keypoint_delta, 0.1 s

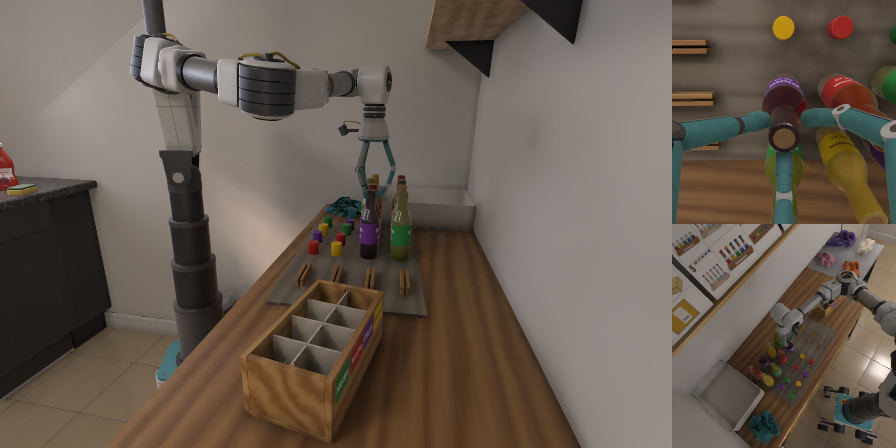R 100 227 996, 0 100 0, 63 0 78, 30, tips 0 -20 200, 20 12 199, -18 11 200. Base. Camera 427, 0 30 95, 100 -1 0

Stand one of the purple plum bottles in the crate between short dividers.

R500505499506501508494501493t500506500i496498500m505497500 B500500500
